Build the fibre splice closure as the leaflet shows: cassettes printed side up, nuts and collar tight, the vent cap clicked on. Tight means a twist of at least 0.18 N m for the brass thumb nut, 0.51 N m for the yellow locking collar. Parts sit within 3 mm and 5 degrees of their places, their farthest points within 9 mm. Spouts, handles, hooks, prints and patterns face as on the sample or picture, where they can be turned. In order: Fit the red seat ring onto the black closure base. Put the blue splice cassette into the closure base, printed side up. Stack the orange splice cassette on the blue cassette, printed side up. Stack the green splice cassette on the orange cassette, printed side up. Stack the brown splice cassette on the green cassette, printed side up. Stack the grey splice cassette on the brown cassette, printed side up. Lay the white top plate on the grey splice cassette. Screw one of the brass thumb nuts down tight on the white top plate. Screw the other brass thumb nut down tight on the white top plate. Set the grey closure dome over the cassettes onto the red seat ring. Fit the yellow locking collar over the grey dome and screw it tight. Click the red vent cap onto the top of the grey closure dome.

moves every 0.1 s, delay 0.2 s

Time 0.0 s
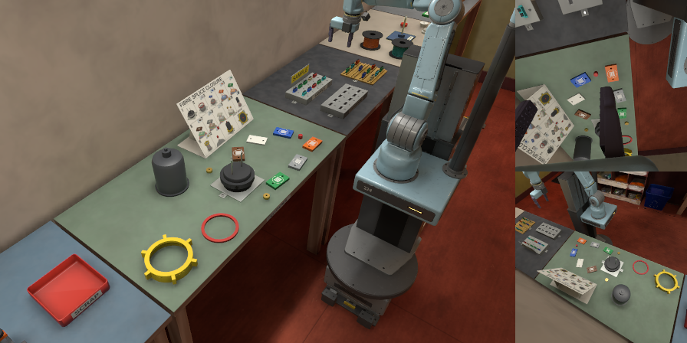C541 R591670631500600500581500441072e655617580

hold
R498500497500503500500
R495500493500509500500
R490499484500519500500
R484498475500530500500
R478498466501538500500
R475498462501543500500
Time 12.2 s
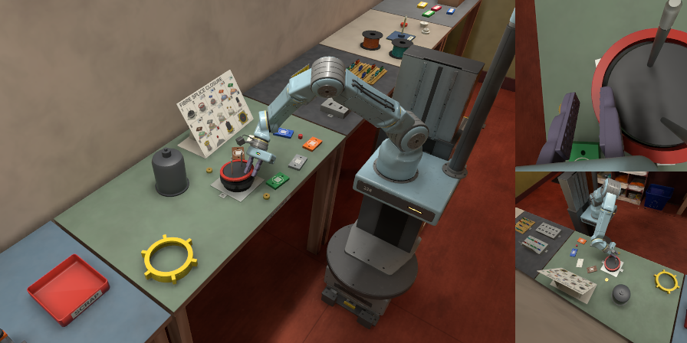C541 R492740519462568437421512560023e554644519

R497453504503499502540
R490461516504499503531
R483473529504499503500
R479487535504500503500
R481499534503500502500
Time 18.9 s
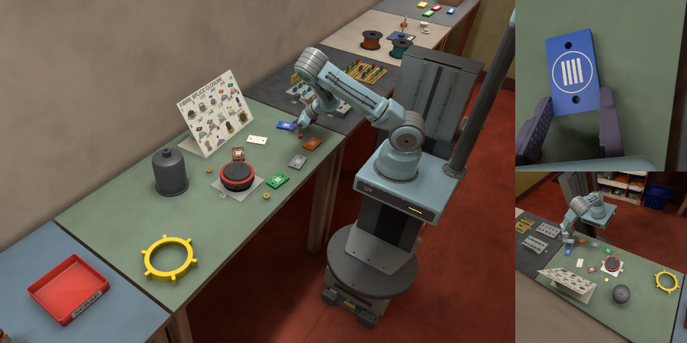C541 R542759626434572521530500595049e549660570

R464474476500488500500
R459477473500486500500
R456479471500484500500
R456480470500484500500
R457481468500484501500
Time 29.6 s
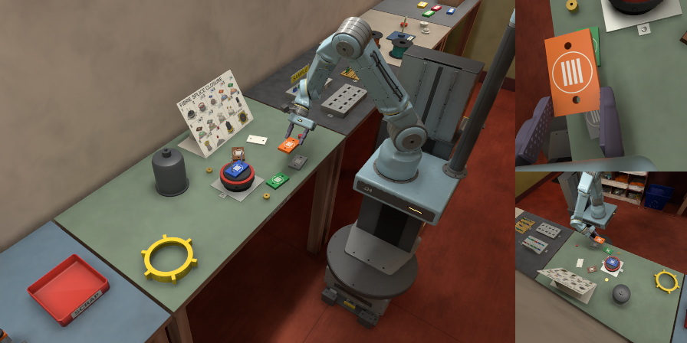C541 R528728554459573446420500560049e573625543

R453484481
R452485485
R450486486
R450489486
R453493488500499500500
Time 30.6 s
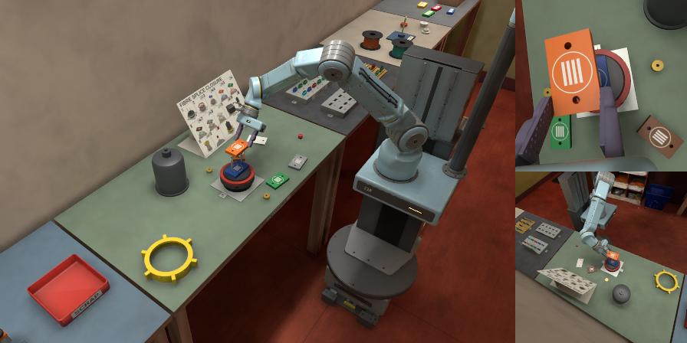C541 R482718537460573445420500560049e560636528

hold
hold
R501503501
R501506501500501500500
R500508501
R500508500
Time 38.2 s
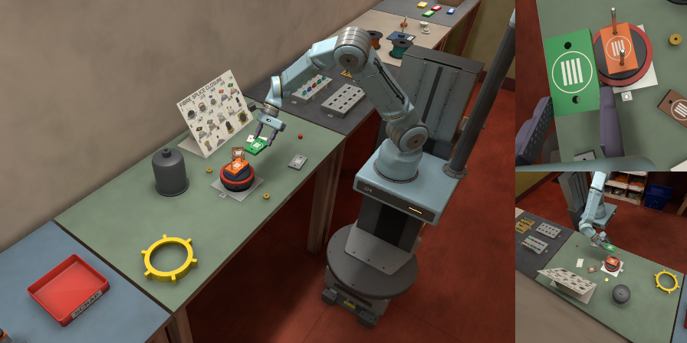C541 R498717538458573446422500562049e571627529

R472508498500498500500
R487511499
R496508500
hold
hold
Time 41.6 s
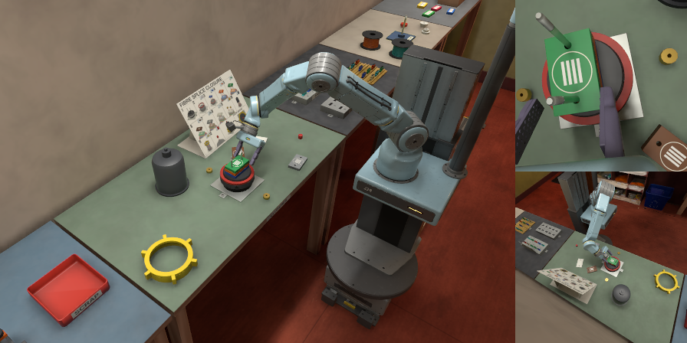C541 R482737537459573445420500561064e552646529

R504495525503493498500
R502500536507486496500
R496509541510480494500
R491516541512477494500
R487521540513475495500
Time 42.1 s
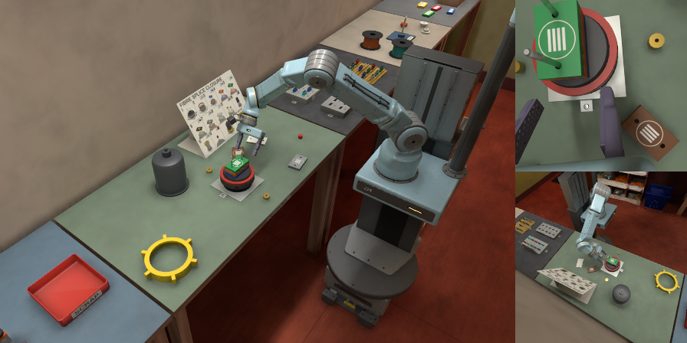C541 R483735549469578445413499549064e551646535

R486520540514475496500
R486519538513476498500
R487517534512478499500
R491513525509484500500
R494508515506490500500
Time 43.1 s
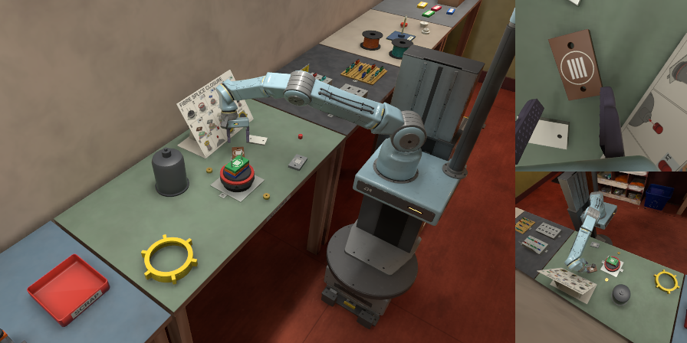C541 R474749576503594466400500491064e538674554

R499506500
R498513499500499500500
R499521499
R500525500500499500500
R501520501
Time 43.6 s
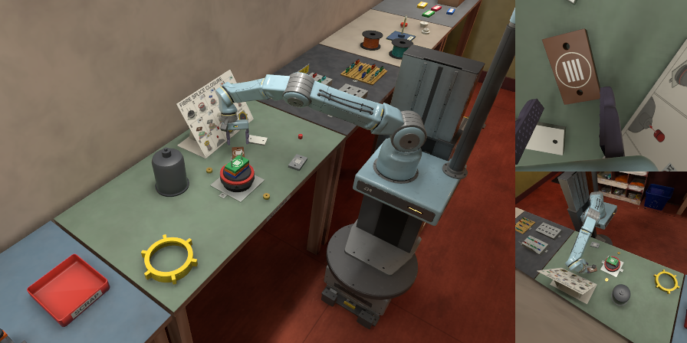C541 R474753576503594466400500491064e538676554

R503512501500500500480
R503505500
R502501500
hold
hold
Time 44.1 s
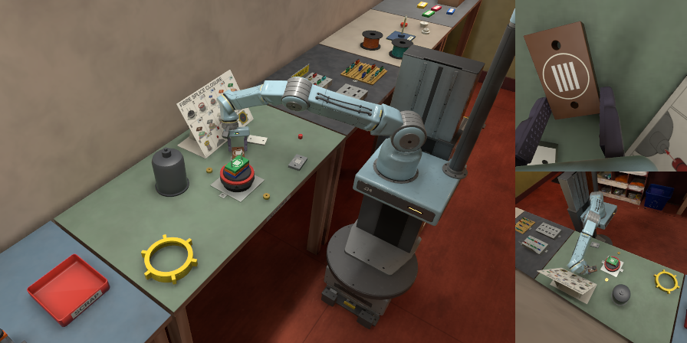C541 R475760576503594466400500490049e536680555

R500500500500500500491
hold
hold
hold
R500493500500501500500
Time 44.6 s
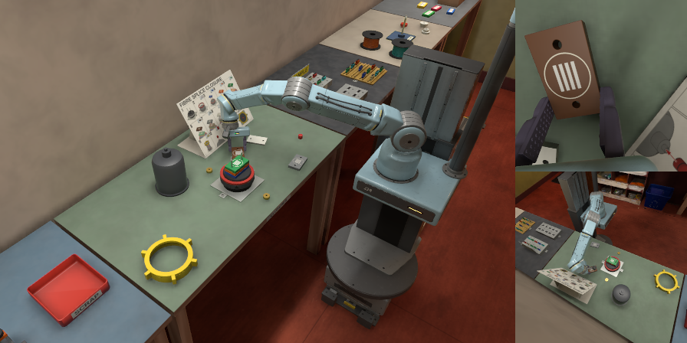C541 R475760576503594466400500490049e536680555

R500484500500503500500
R500470499500506500500
R500460497500509499500
R500451493500512500500
R501449489500514500500
R503449483500515500500e514465476
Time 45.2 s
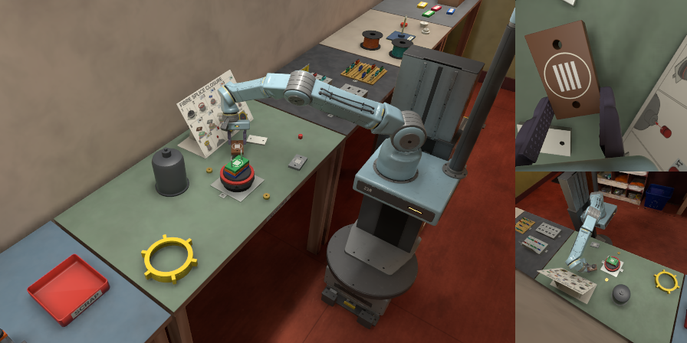C541 R475746576500594466400500501049e540668551

R504452476500516500500
R505461466500516500500
R507469459500516500500
R509479452500516499500
R510488450500516499500
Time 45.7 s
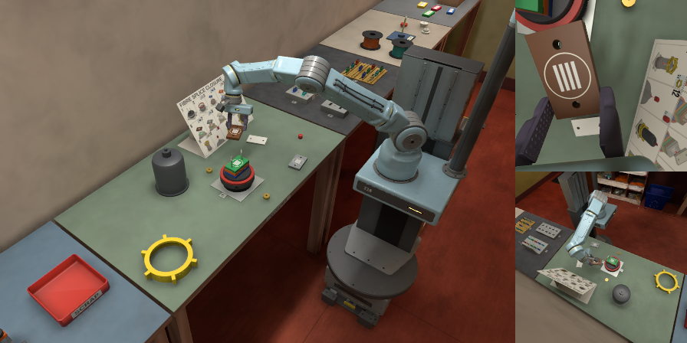C541 R477721562489594467405500530049e549649534

R509496452500516500500
R507502459500515500500
R505507474500511500500
R502510488500506500500
R501507497500503500500
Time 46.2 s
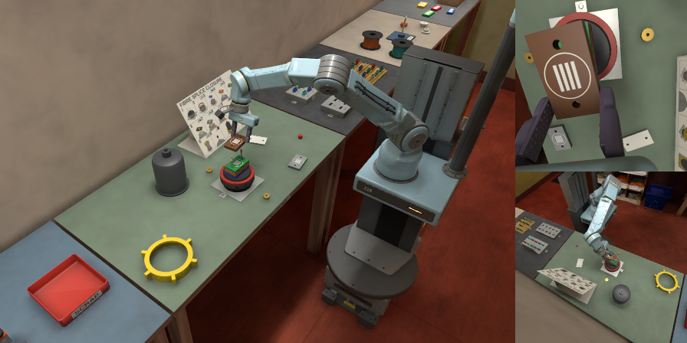C541 R481718538481594472417500556049e558642514

hold
R500500500
hold
hold
hold
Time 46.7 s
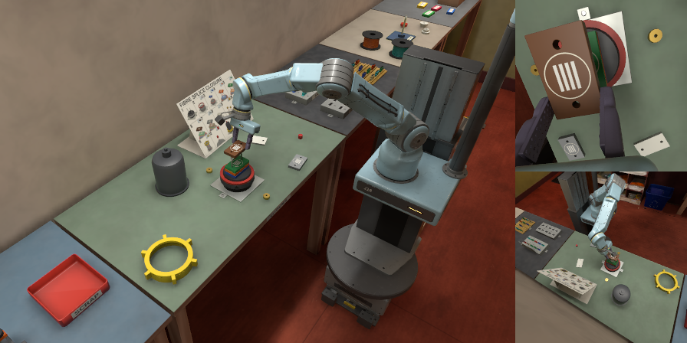C541 R482720537480594473420500560049e558643513

R500504500
R500508500500501500500
R500510500
R500509500
R500508501
R500506500
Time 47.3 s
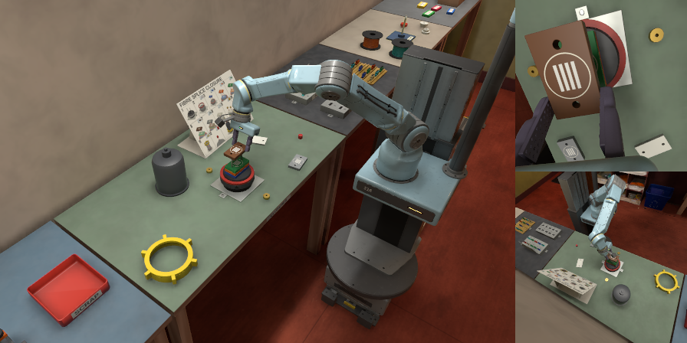C541 R482723537480594473420500560049e557644512

R500503500
hold
hold
hold
R500506500
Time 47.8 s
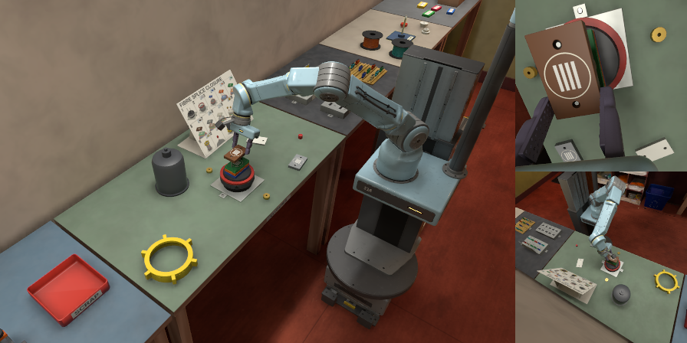C541 R482726537480594473420500560049e556645512

R500511500
R500517500
R500518499
R500516499
R500511500
hold
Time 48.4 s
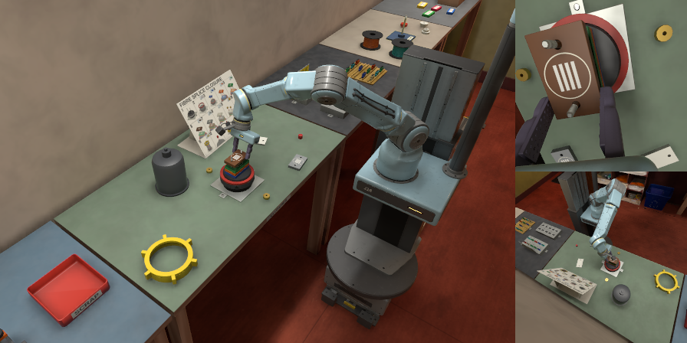C541 R481733537480594473420500560049e553649512

hold
R500500500
hold
R500500500500500500515
hold
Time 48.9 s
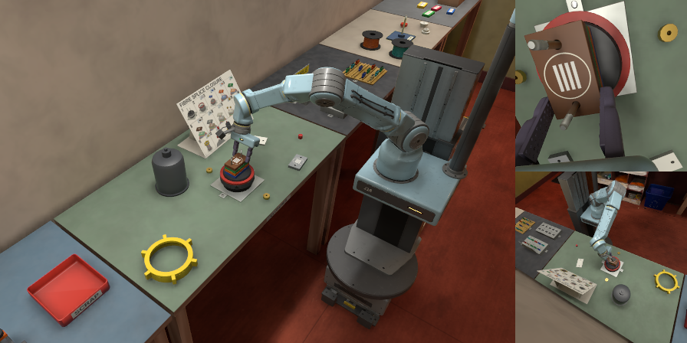C541 R481735537480594473420500560049e553649512

hold
hold
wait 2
R502497505
R505494510
R515493518498499501500
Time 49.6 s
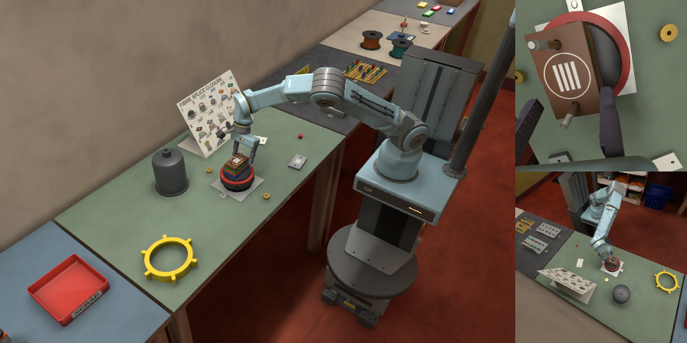C541 R481735537480594473420500560064e553649512

R527495523497499502500
R537501524495498504500e511479519
R542508521493497505500
R544513521492496505500
R545515521492496505500
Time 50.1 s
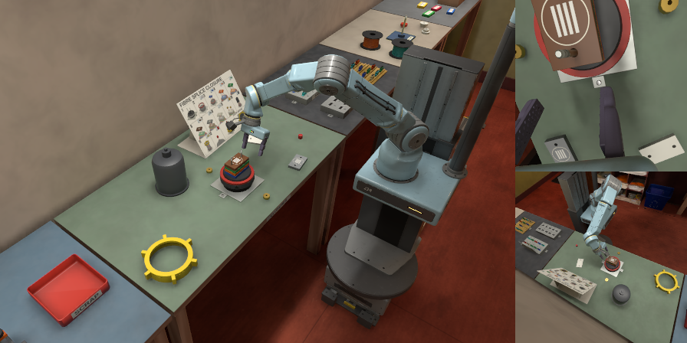C541 R492733546477592468419500559064e557642519

R545515520492496505500
R544515519492496505500
R545515521491497505500
R544514520491497505500
R542513519492496504500
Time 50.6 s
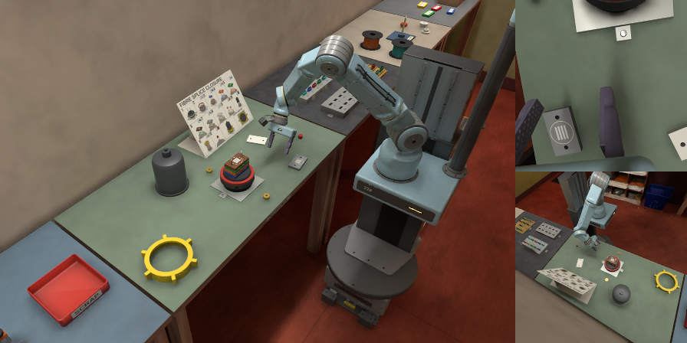C541 R519742558470582452415500553064e560635542

R537512517493496503500
R526509512495497502500
R516506507497499502500
R508503503
hold
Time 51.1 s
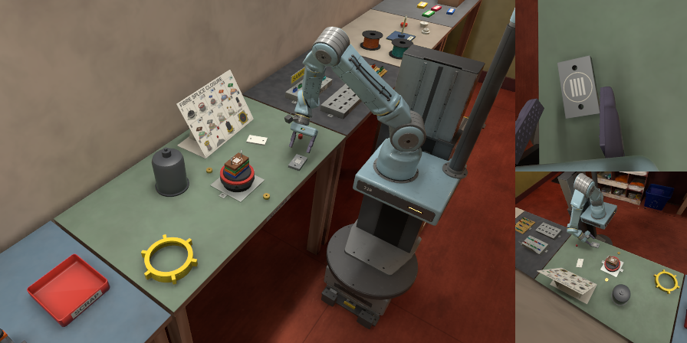C541 R538747566467574441412500548064e561638560

hold
hold
R500506500
R500514500
R499522501
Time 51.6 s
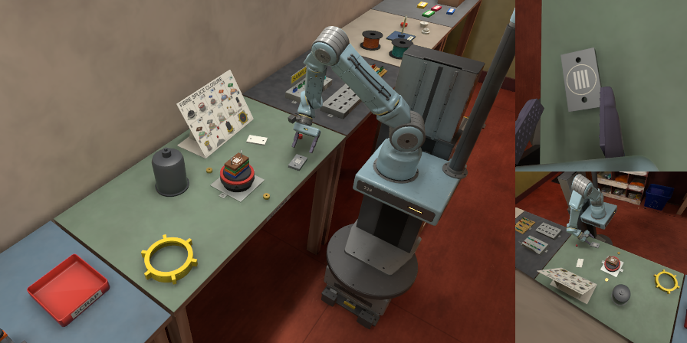C541 R539748567467573440412500548064e561639560

R500524501
R502520499500499500500
R503512498500499500480
hold
R502502499
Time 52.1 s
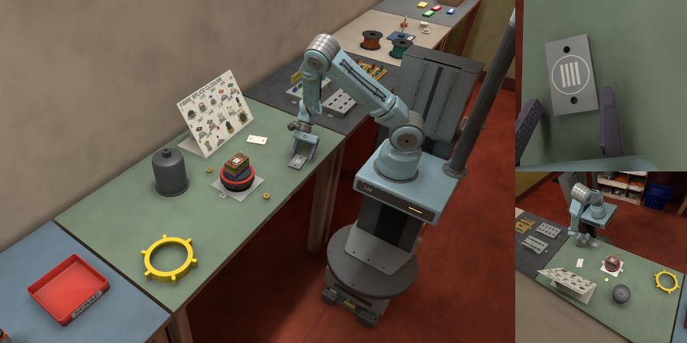C541 R539759567467573440412500547064e554648564

hold
R500500500
hold
hold
R500500500500500500491
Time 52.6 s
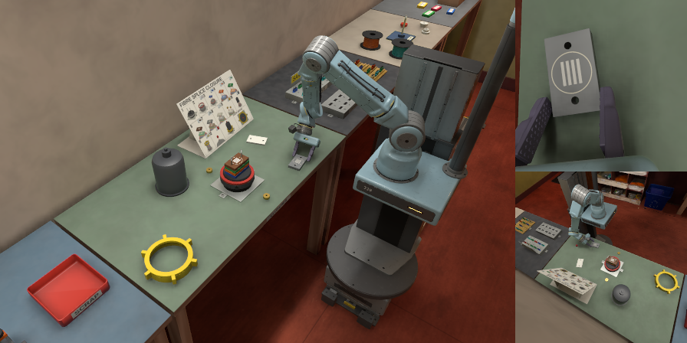C541 R540759567467573440412500547049e554648564

hold
hold
R500494500
R500486499
R497475494500501500500
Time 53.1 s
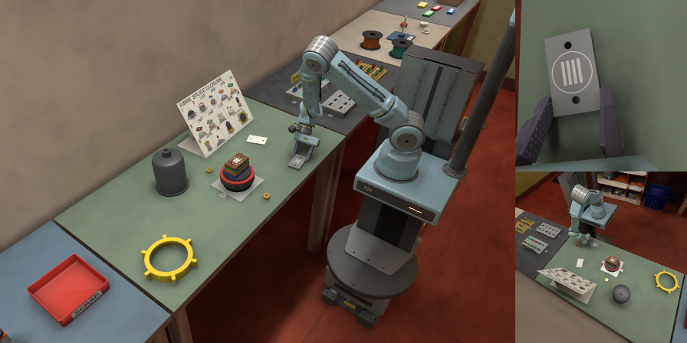C541 R540759567467573440412500547049e554648564

R493467489
R487464480500502500500
R482465472499502500500
R478470465500502500500
R476475463500502500500
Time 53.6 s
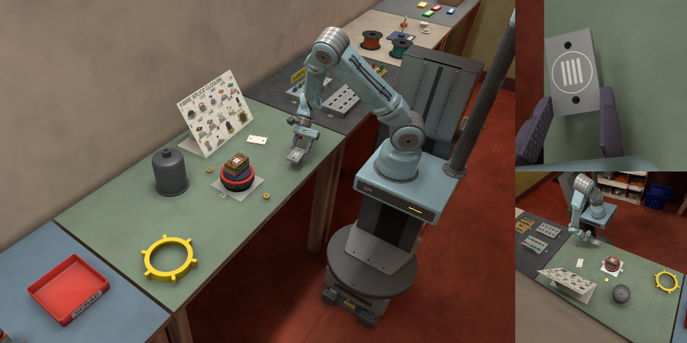C541 R537746562466573441413500549049e562636556

R472478463500503500500
R468478466
R464478472500502500500
R460478479500503500500
R456478485
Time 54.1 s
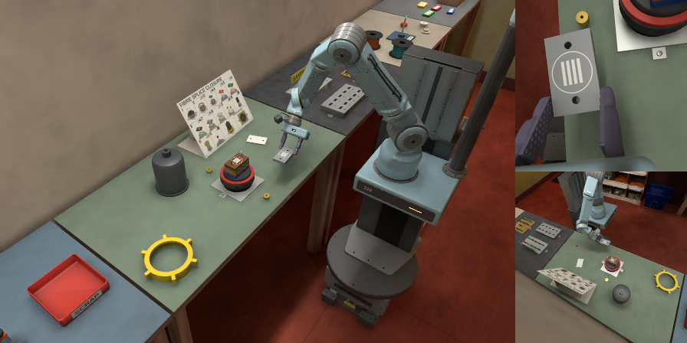C541 R523732543464573442415500553049e569627537

R455479492499502501500
R453481498499503501500
R453483501
R455488502500502500500
R461495503500503500500
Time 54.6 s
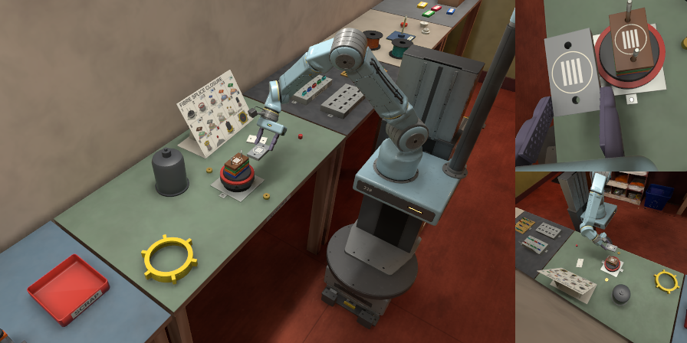C541 R496720536461573444418500557049e566630529

R474503503
R487508502500501501500
R496506501
hold
hold
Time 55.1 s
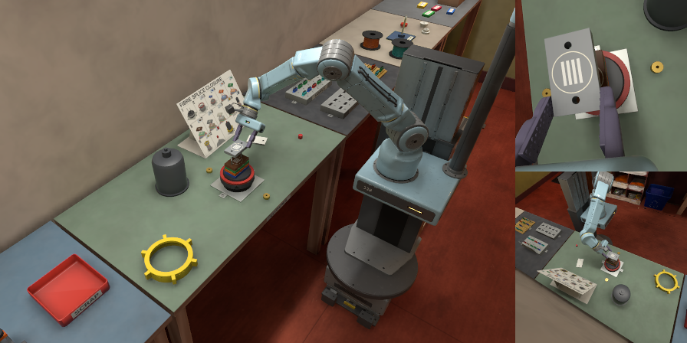C541 R482719537460573445419500559049e559637529

R501504501
R501508501
R500509500
R500508500
R500507500
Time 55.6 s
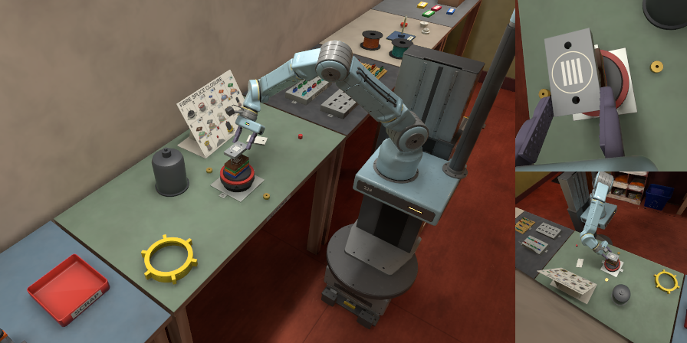C541 R482722537460573445419500559049e558638529

R500506500
R500504499
hold
hold
hold
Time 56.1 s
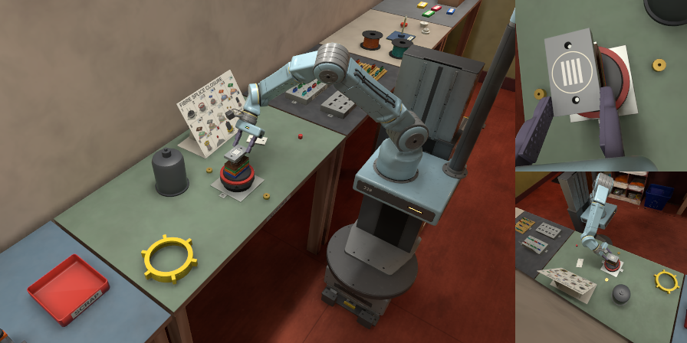C541 R482725537460573445419500559049e557639529

R500503500
R500507500
R500511500
R500512500
R501510501
R501507501
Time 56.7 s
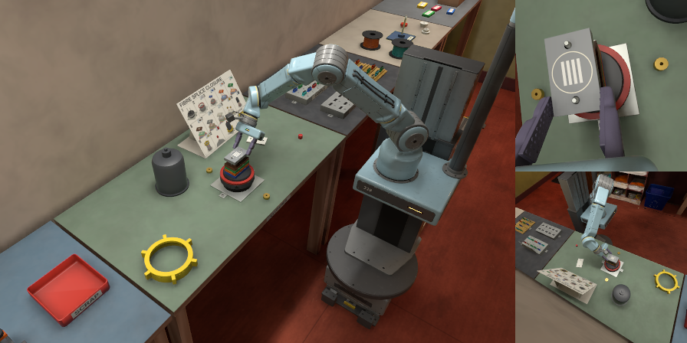C541 R482728537460573445419500559049e556640529

R500504500
hold
R500500500
hold
R500500500500500500515
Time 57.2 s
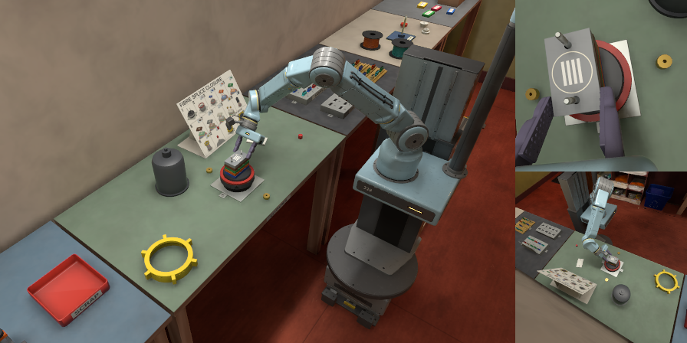C541 R482731537460573445419500559049e554642530

hold
hold
hold
hold
hold
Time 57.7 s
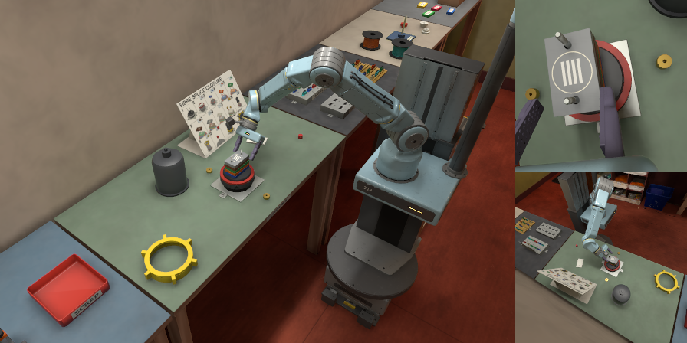C541 R482731537460573445419500559064e554642530

R502496506
R505493513500502500500
R512493525500507500500
R518497535500513500500
R520505543499520500500e506493507
R520513547499526500500
R519518546500528501500
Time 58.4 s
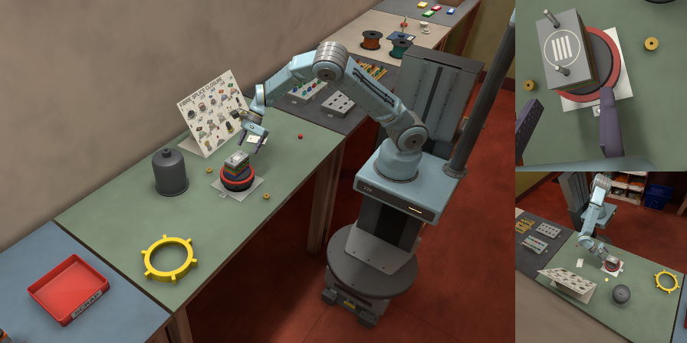C541 R488729549452573451429500570064e558638534

R519518546500528501500
R519519547500528500500
R519519547500528500500
R520518546500528501500
R520518546501528501500
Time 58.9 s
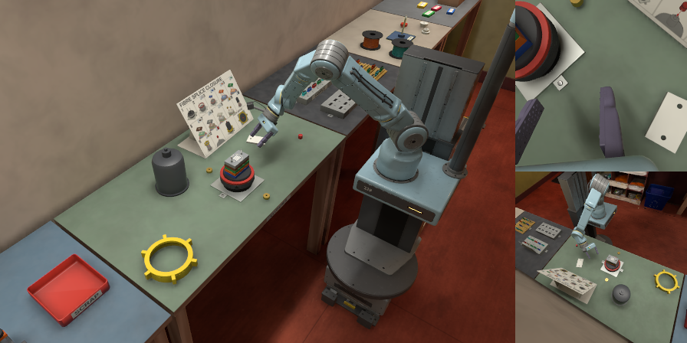C541 R497737572434572477468501595064e556640536

R519517544501527501500
R517516539500524500500
R513512529500517500500
R508507518501511500500
R504503508
